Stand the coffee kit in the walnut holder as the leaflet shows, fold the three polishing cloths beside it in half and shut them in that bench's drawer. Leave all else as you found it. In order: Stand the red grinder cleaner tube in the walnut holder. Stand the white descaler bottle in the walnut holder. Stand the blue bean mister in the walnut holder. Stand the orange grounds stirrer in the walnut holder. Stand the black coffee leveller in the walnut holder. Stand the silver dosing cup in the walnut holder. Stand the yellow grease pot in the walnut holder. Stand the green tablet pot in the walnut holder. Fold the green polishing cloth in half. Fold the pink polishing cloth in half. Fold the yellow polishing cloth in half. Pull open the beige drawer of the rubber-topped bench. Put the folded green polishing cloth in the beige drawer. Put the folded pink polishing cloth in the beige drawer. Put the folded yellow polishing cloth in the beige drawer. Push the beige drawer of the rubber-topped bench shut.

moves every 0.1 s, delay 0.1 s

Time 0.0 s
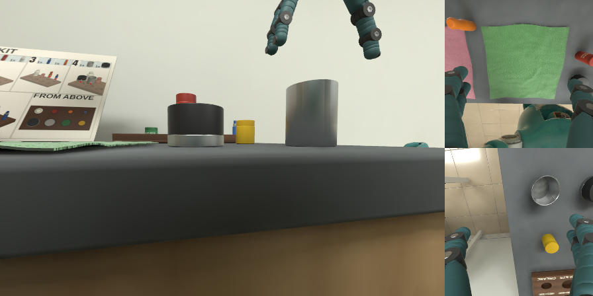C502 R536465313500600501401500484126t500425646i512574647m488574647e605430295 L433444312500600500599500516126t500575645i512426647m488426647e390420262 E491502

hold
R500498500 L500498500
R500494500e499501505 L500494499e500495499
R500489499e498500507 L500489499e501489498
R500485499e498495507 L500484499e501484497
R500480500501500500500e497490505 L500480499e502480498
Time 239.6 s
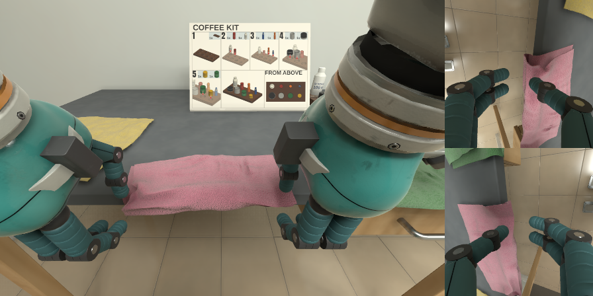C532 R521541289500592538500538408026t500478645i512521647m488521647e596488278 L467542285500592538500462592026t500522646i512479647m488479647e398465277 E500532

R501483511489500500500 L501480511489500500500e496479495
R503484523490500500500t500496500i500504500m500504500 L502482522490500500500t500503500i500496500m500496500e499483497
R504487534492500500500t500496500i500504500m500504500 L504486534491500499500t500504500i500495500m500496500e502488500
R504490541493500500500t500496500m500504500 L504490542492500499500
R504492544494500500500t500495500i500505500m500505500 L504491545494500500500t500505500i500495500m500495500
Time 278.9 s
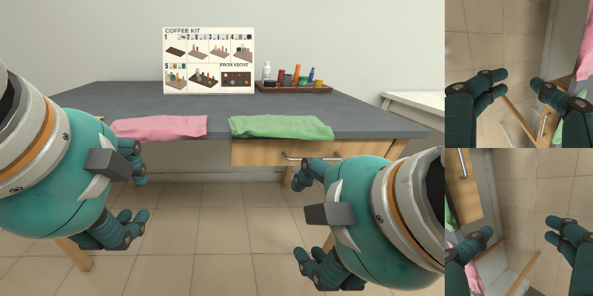C532 R528550290499581559501559419069t500456646i512543647m488543647e602502268 L472543290500585553499447585029t500524645i512478647m488477646e405471281 E500532

B493471500
B493473500
B494475499
B495476499
B495478500
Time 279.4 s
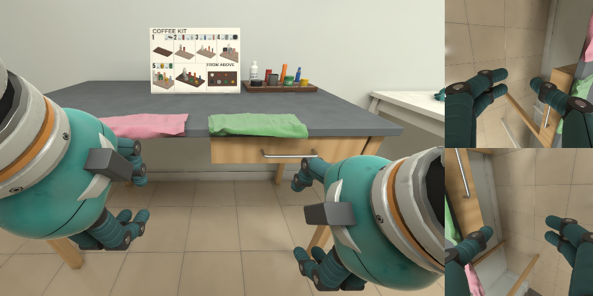C532 R528550290499581559501559419069t500456646i512543647m488543647e601502269 L472543290500585553499447585029t500524645i512478647m488477646e404471281 E500532

B495480500
B496481500
B496483500
B497486500
B497489500
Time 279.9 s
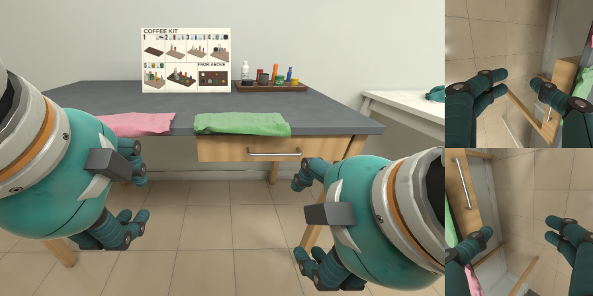C532 R528550290499581559501559419069t500456646i512543647m488543647e601502269 L472543290500585553499447585029t500524645i512478647m488477646e404471281 E500532

B498491500
B498492500
B499494500
hold
hold
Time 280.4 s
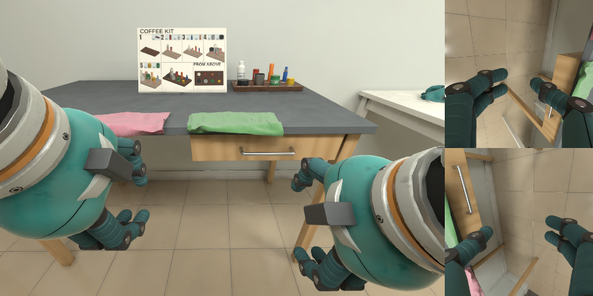C532 R528550290499581559501559419069t500456646i512543647m488543647e602502268 L472543290500585553499447585029t500524645i512478647m488477646e404471281 E500532

hold
hold
hold
R502502505502500500500i500499500m500499500 L501499505501500500500
R503504512504500500500 L502499510t500501500i500499500
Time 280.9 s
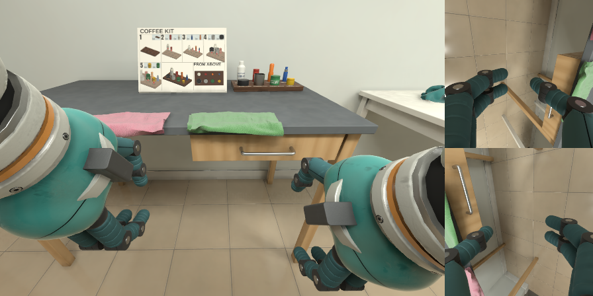C532 R528550290499581559501559419069t500456646i512543647m488543647e602502268 L472543290500585553499447585029t500524645i512478647m488477646e405471281 E500532

R505506518506500500500t500504500i500497500m500497500 L503499515502500500500
R506508524509500500500t500503500i500497500m500497500 L504498520504500500500t500502500i500498500m500498500
R508510531512500500500t500505500i500496500m500496500 L506497526505500500500t500501500
R510512536514500500500t500512498i500490499m500490499 L507497531505500500500t500502500i500498500m500497500e506495503
R511513541515500501500t500501500i500499500m500499500 L507497535505500500500e507494503
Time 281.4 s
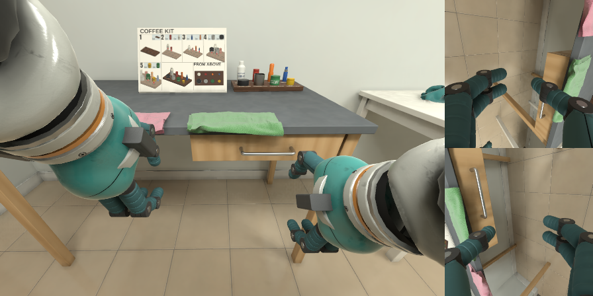C532 R531554303500570572501572430061t500461646i512539647m488539647e605502266 L475542301500581558499442581032t500525645i512476647m488476646e406470281 E500532

R511514543516499501500t500508499i500493499m500493499 L507496536506500500500t500502500i500498500m500498500e507497503
R512514544516499500500t500501500i500497500m500497500 L507496536506500500500t500502500i500498500e507499503
R512515543516500500500t500506500i500496500m500496500 L507497536506500500500t500503500i500497500m500498500e508500504
R509514542515500501500t500501501m500498501 L508496537506500500500t500502500e509500504
R507515540513500501500t500504500i500497500m500497500 L508497536506500500500t500502500i500498500m500497500e510501504
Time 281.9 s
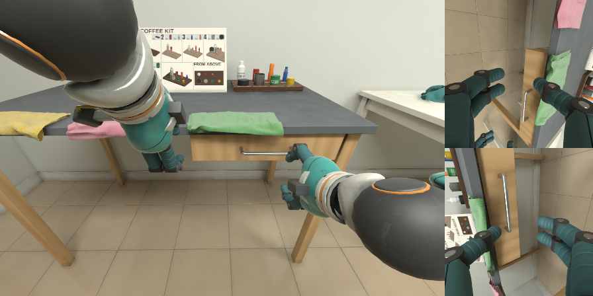C532 R538561327499546589501589454046t500469645i512532646m488532646e607505263 L479541321499575567499433575038t500529645i512473647m488473646e410468283 E500532

R505513536511500501500t500509498i500493499m500493499 L507496533506500500500m500498500
R502513531509500500500t500499500i500499500m500499500 L506497529505500500500t500502500i500498500m500498500
R500511526507500500500i500501501 L505498524504500500500t500501500
R499510523506500500500t500495501 L504498520503500500500
R500508517505500501500 L503498515503500500500
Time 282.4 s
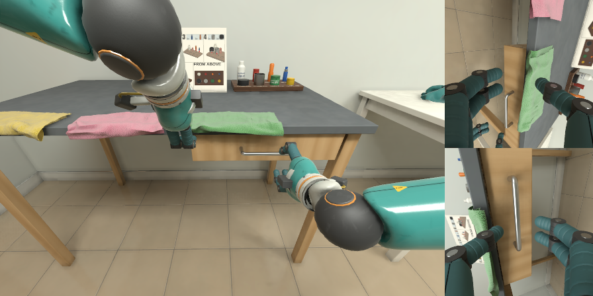C532 R539567345499530595501595470042t500470645i512529646m488529646e600511264 L482539337499569573499427569043t500531645i512470647m488471646e414469285 E500532

R500505511 L502499510
R500502505501500500500 L501500504
hold
hold
R500501504
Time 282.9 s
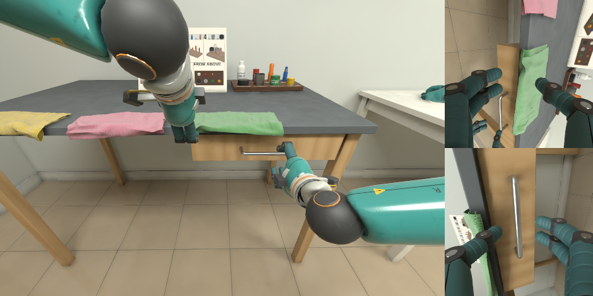C532 R539569349499526597500597474043t500469645i512530647m488530646e597513264 L483538341499567574499426567043t500531645i512470647m488470646e416470285 E500532

R500502509t500501500i500499500m500499500
R499503514
R499503517
R500503518i500499500
R500503518
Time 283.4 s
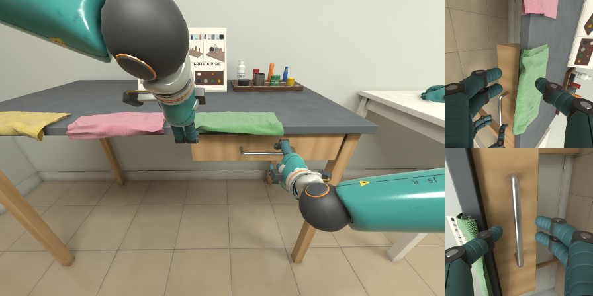C532 R539570355499526597500597474042t500470645i512529647m488529646e594514266 L483539341499567574499426567043t500531645i512470647m488470646e416470285 E500532

R500503517m500499500
R500502515
R500502512
R500501509
R500501504
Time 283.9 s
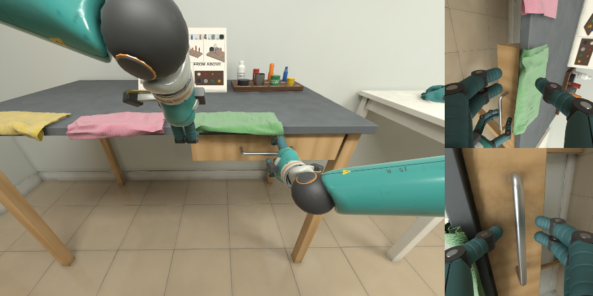C532 R539571363499526597500597474041t500470645i512529647m488528646e589514268 L483539341499567574499426567043t500531645i512470647m488470646e416470285 E500532

hold
R500500500
hold
Rt500504500i500495500m500496500
Rm500495500
Rt500505500i500494500
Rt500504500i500494500m500495500
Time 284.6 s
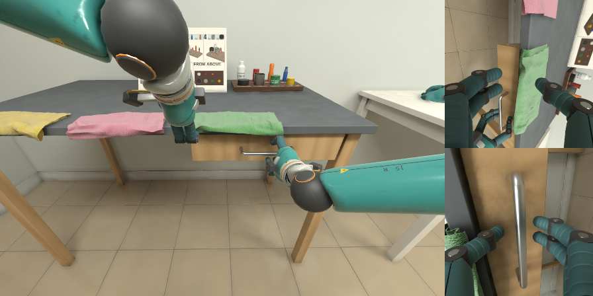C532 R539572364499526597500597474035t500473645i512526647m488525646e588514269 L483539341499567574499426567043t500531645i512470647m488470646e416470285 E500532

Rt500504500i500494500m500495500
Rt500504500i500494500
Rt500504500i500494500m500495500
Rt500504500i500494500m500496500
Rt500504500i500494500m500495500
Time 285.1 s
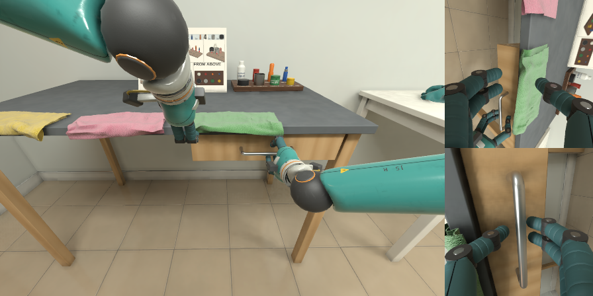C532 R539572364499526597500597474022t500479645i512517647m488519646e588514269 L483539341499567574499426567043t500531645i512470647m488470646e416470285 E500532

Rt500504500i500494499m500495500
Rt500504500i500494499m500495500
Rt500504500i500495500m500495500
Rt500504500i500496500m500495500
Rt500504500i500496500m500495500
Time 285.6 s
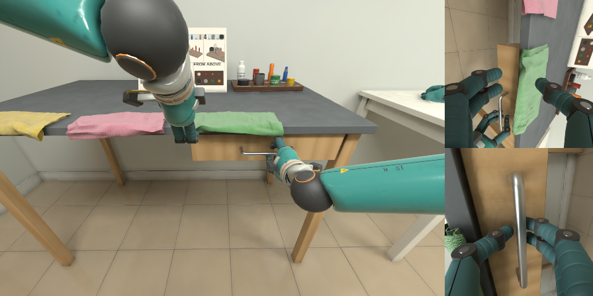C532 R539572364499526597500597474008t500485645i512509646m488512647e588514269 L483539341499567574499426567043t500531645i512470647m488470646e416470285 E500532

Rt500504500i500496500m500495500
Rt500504500m500495500
Rt500504500
Rt500504500i500499500
Rt500502499i500497499m500498499
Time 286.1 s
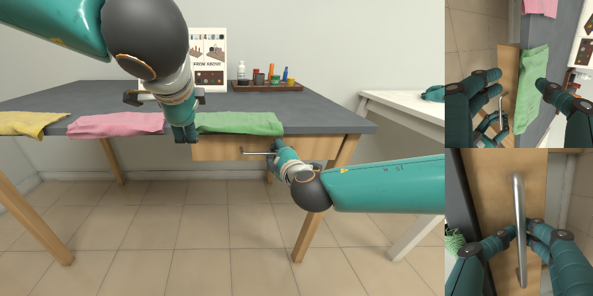C532 R539572364499526597500597474000t500491645i512505647m488505647e588514269 L483539341499567574499426567043t500531645i512470647m488470646e416470285 E500532

Rt500508496i500492496m500493496
Rt500515491i500486493m500487493
R500500499t500520488i500482490m500483491
R500500496t500518489e501497501
R500500492m500484492
R500500488
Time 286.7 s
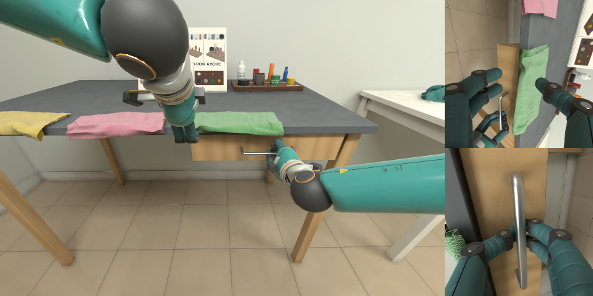C532 R539572364499526597500597474000t500496643i512502645m488502645e588514269 L483539341499567574499426567043t500531645i512470647m488470646e416470285 E500532

R500500484i500483491
R500500480t500518489
R500500476
R500499472
R500499469
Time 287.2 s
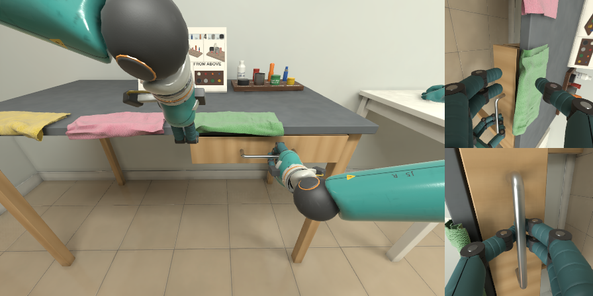C532 R539572359499526597500597474000t500496643i512502646m488502646e591514267 L483539341499567574499426567043t500531645i512470647m488470646e416470285 E500532

R500499466
R500499465
R500499465
R500499464
R500499464
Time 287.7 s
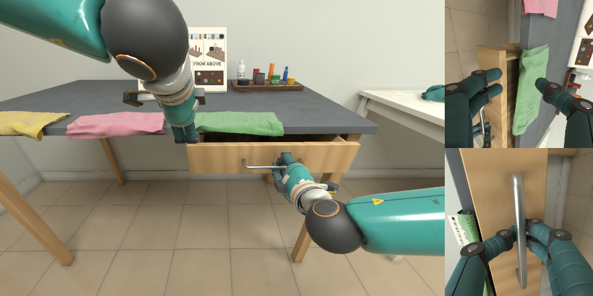C532 R539572346499526597500597474000t500496643i512502646m488502646e597515262 L483539341499567574499426567043t500531645i512470647m488470646e416470285 E500532

R500499464e511502490
R500499464e510502491
R500499465
R500499466
R500499468
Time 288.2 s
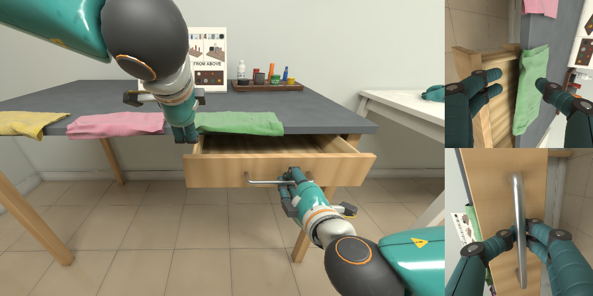C532 R540572331499526597500597474000t500496643i512502646m488502646e601517258 L483539341499567574499426567043t500531645i512470647m488470646e416470285 E500532

R500499472
R500499476
R500499479
R500499483
R500499487
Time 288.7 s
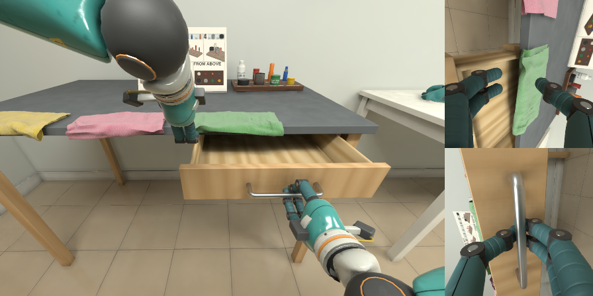C532 R540572322499526597500597474000t500496643i512502646m488502646e604519254 L483539341499567574499426567043t500531645i512470647m488470646e416470285 E500532

hold
hold
hold
R500499489
R500499488
R500499487
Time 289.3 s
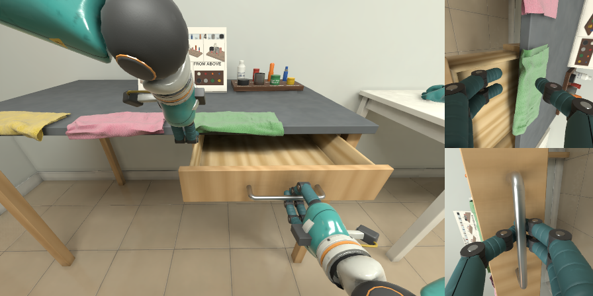C532 R540572320499526597500597474000t500496643i512502646m488502646e604519253 L483539341499567574499426567043t500531645i512470647m488470646e416470285 E500532

R500499487
hold
hold
hold
R500499488
R500499484
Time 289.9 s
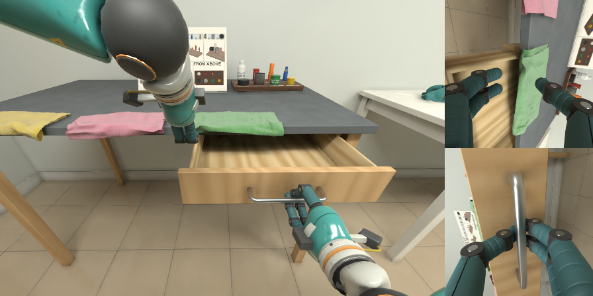C532 R540572319499526597500597474000t500496643i512502646m488502646e605519253 L483539341499567574499426567043t500531645i512470647m488470646e416470285 E500532

R500499481
R500499480
R500499481
R500499481
R500499480
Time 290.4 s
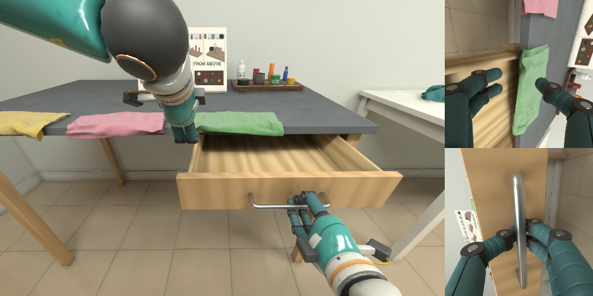C532 R540572314499526597500597474000t500496643i512502646m488502646e606520251 L483539341499567574499426567043t500531645i512470647m488470646e416470285 E500532

R500499480e503501496
R500498480
R500498481
R500499481
R500499481
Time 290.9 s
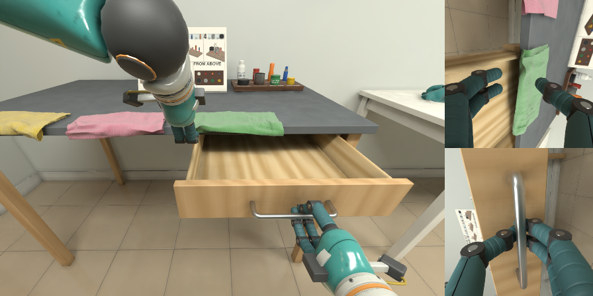C532 R540572308499526597500597474000t500496643i512502646m488502646e606521249 L483539341499567574499426567043t500531645i512470647m488470646e416470285 E500532

R500498480
R500498480
R500498482
R500499484
hold
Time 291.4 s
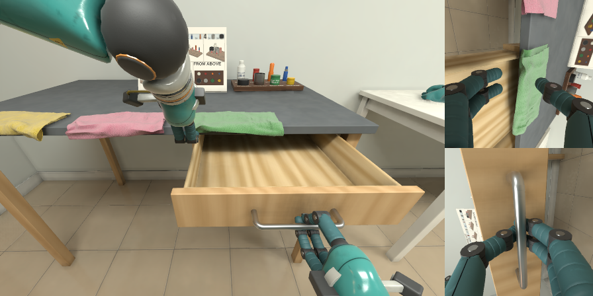C532 R540572303499526597500597474000t500496643i512502646m488502646e607522247 L483539341499567574499426567043t500531645i512470647m488470646e416470285 E500532

hold
hold
R500498487
R500498483
R500498481
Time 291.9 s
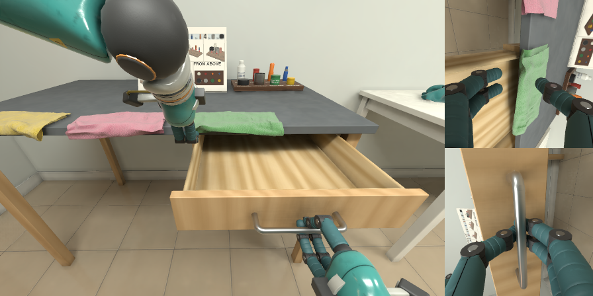C532 R540572301499526597500597474000t500496643i512502646m488502646e607523246 L483539341499567574499426567043t500531645i512470647m488470646e416470285 E500532

R500498481
R500498482
R500498481
R500498481
R500498481
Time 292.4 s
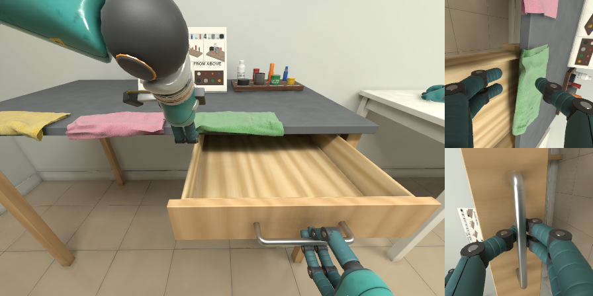C532 R540572296499526597500597474000t500496643i512502646m488502646e608524243 L483539341499567574499426567043t500531645i512470647m488470646e416470285 E500532

R500498481
R500498481
R500498481e501502496
R500498481
R500498482
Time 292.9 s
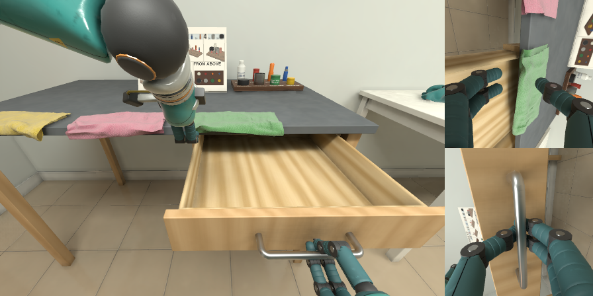C532 R540572290499526597500597474000t500496643i512502646m488502646e608525241 L483539341499567574499426567043t500531645i512470647m488470646e416470285 E500532

R500498484
R500498487
hold
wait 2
R500498495
R501498499t500514492i500487493m500487493
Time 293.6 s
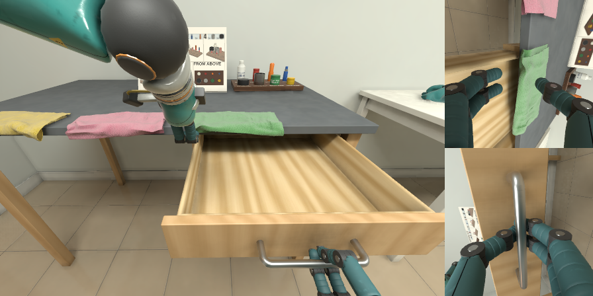C532 R540572288499525597500597475000t500496643i512502646m488502646e608526240 L483539341499567574499426567043t500531645i512470647m488470646e416470285 E500532

R501498499t500505498i500495498m500496498
Rt500499500i500501500m500501500
Rt500497500i500502500m500502500
Rt500496500i500503500m500503500
Rt500495500i500503499m500503499
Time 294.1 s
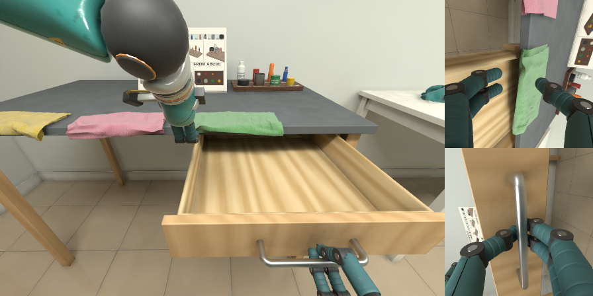C532 R540572288498526597500597474000t500495643i512505647m488505646e609525241 L483539341499567574499426567043t500531645i512470647m488470646e416470285 E500532

R500500499t500486501i500515499m500514499
Rt500480502i500521499m500518499
Rt500485502i500520500m500519501
Rt500492501i500510501m500511501
R500500500t500497500i500503501m500504501
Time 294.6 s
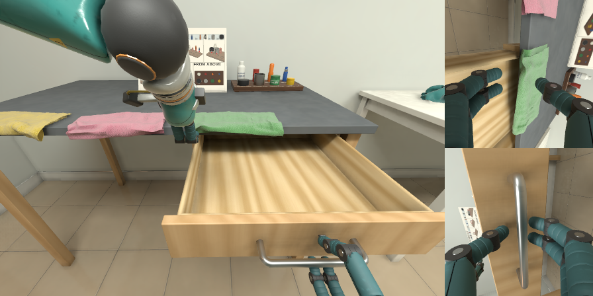C532 R540572288499526597500597474030t500476645i512524646m488522646e609525241 L483539341499567574499426567043t500531645i512470647m488470646e416470285 E500532

Ri500499500
Rt500499500i500499500
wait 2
R500499495499500500500
R500498489
R500497485498500500500
R501496484498500500500
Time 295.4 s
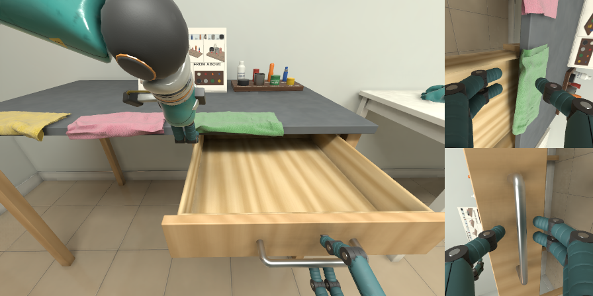C532 R540571286498527596500596473036t500473645i512526647m488526647e609526240 L483539341499567574499426567043t500531645i512470647m488470646e416470285 E500532

R501490486497500500500
R500483490496500500500
R500475495494500500500e506490507
R500470501493500500500t500499500i500501500m500501500
R499467509493500499500
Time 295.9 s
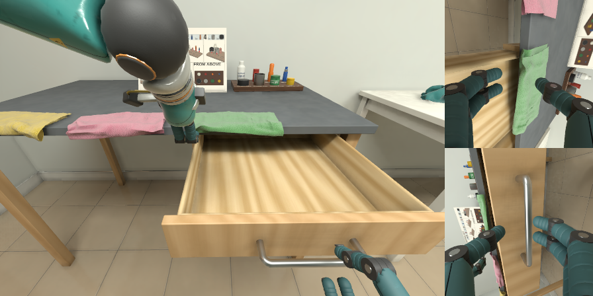C532 R540564279498534594500594466036t500473645i512526647m488526647e612524239 L483539341499567574499426567043t500531645i512470647m488470646e416470286 E500532

R498466516494500499500t500497500i500502500m500502500
R498469526495500500500i500502500m500502500
R497474535496500500500t500497500i500503500m500503500
R497479541496500500500i500502500m500502500
R497484543497500500500t500499500e499474523
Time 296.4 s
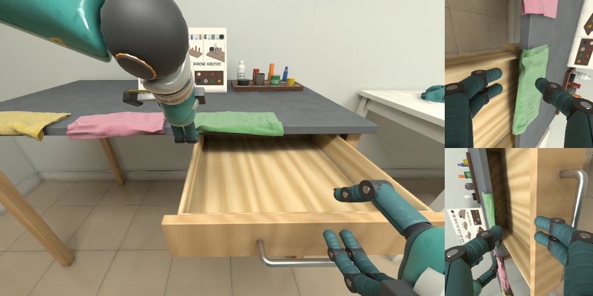C532 R540548290499544590501590456042t500470645i512529647m488529647e614514249 L483538341499567574499426567043t500531645i512470647m488470646e416470286 E500532

R497492544e498477520
R498498543e497483515
R498503542
R498504542
R498504542
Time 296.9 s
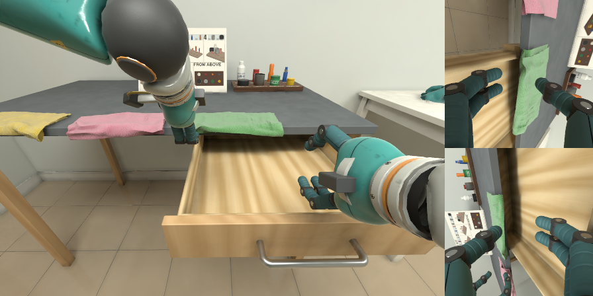C532 R538544314499547588501588453044t500469645i512530647m488530647e612504259 L483539341499567574499426567043t500531645i512470647m488470646e416470285 E500532

R498503542
R498503540
R498504537
R499503532
R499502525
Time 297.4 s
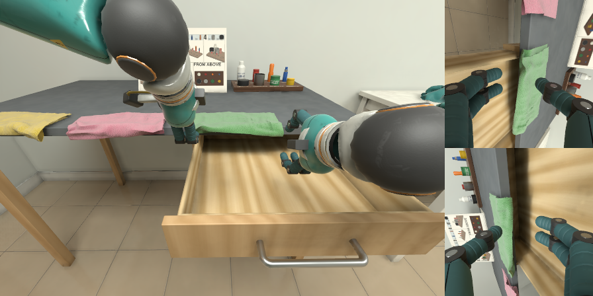C532 R537546334499547588501588453044t500469645i512530647m488530647e608501265 L483539341499567574499426567043t500531645i512470647m488470646e416470285 E500532

R499502517
R499501512
R500500506
hold
hold
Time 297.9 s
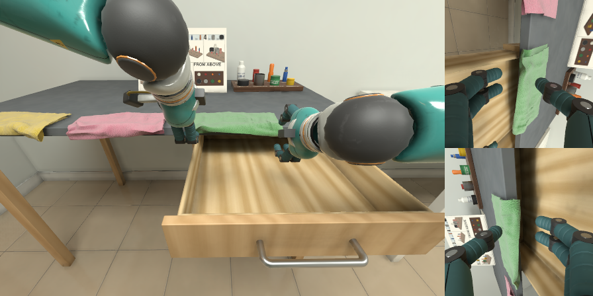C532 R537547345499547588501588453044t500469645i512530647m488530647e605500267 L483539341499567574499426567043t500531645i512470647m488470646e416470285 E500532

R500502502i500501500m500501500 L501502502502500500500t500501500
R499504505501500500500t500499500 L503504503504500500500i500499500m500499500
R498505508503500500500 L504507505505500500500
R498505510504500500500t500498500i500502500m500502500 L504508507507500500500t500501500m500498500
R498506513505500500500 L506511508509500500500t500501500m500499500
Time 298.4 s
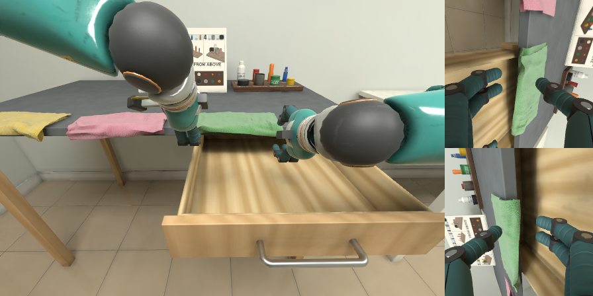C532 R536548347499545589501589455045t500469645i512530647m488530647e604501267 L484540342499563577499423563044t500531645i512470647m488470646e417473286 E500532

R497506515505500501500t500498500i500502500m500502500 L508513509510500500500t500502500i500498500m500498500e516511504
R497507516505500501500 L510515510511500500500m500499500e534489509
R498506517505500500500 L510514512512500500500m500498500e553470511
R498504516504500500500 L508511513513500500500t500501500m500499500e559472507
R499504514503500500500 L506512513511500500500t500501500i500499500e553487502
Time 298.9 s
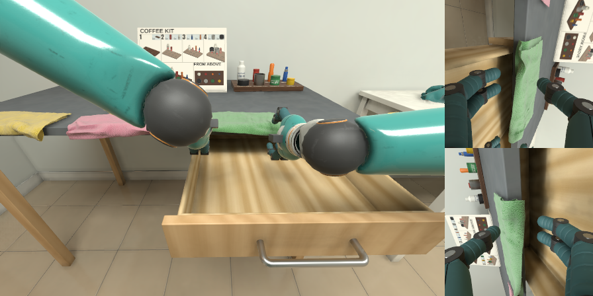C532 R535551355499537593500593463049t500467645i512532647m488532647e599505268 L488547347499548588499412548048t500533645i512468647m488468646e432471289 E500532

R499502512 L505510514508500500500e538500499
R499499511 L504506515506500500500e524505498
R499499510 L502504514e513505499
R500501509 L501502513501500500500
R500500509 L500499513
